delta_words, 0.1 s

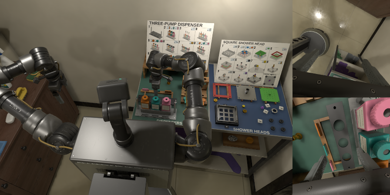R 9 1084 850, 0 100 0, -17 0 -99, 76. L -497 891 698, 0 100 0, -5 0 100, 110. Base. Camera 2057, -4 81 59, 100 6 0

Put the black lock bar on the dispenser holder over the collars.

R down 44 ccw 1 L right 0 B500500500
